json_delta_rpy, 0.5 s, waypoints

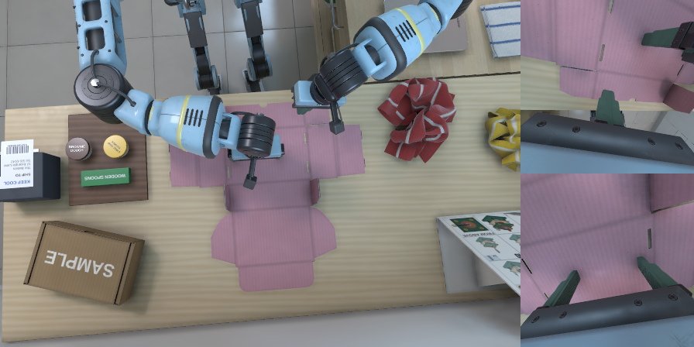R 549 1 15, 1 0 -100, -13 -99 0, 104. L 463 137 58, -4 -24 -97, -14 -96 24, 0. Base. Camera 695 -34 860, -12 4 -99, 21 98 2

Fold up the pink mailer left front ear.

{"right": {"position": {"x": 0.0, "y": 0.0, "z": -20.9}, "rotation": {"roll": -0.2, "pitch": 0.4, "yaw": 0.0}, "grip": 0.95}, "left": {"position": {"x": 18.6, "y": 96.5, "z": -16.6}, "rotation": {"roll": 12.9, "pitch": -1.8, "yaw": 0.0}}, "base": {"forward": 0.1, "left": -0.1, "turn_left": 0.0}}
